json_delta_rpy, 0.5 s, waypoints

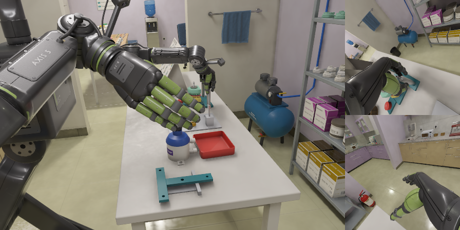R 418 -345 328, 73 18 -66, 24 -97 0, 96, tips 15 -12 123, 21 106 124, 4 106 125, -13 107 122, -28 104 102. L 653 369 90, 2 6 -100, -57 -82 -6, 21, tips 15 -28 124, 26 -62 126, 6 -65 125, -10 -40 67, -21 -39 60. Base. Camera 355 -784 497, 9 91 -41, 99 -13 -6

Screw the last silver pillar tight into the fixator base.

{"right": {"position": {"x": -0.2, "y": -0.3, "z": -0.1}, "rotation": {"roll": 0.0, "pitch": -0.1, "yaw": 0.0}, "thumb": {"thumb_x": -0.1, "thumb_y": 0.0, "thumb_z": 0.0}, "index": {"index_x": 0.0, "index_y": -0.1, "index_z": 0.0}, "ring": {"ring_x": 0.0, "ring_y": -0.1, "ring_z": 0.0}}, "left": {"position": {"x": 0.7, "y": 3.9, "z": 0.1}, "grip": 0.00, "thumb": {"thumb_x": 0.2, "thumb_y": -5.4, "thumb_z": -0.2}, "index": {"index_x": -2.6, "index_y": 9.0, "index_z": 0.2}, "middle": {"middle_x": 0.8, "middle_y": 8.5, "middle_z": 0.1}, "ring": {"ring_x": 0.0, "ring_y": -1.0, "ring_z": -1.5}, "little": {"little_x": 0.0, "little_y": 0.0, "little_z": -1.0}}, "base": {"forward": 0.1, "left": -0.1, "turn_left": 0.0}}
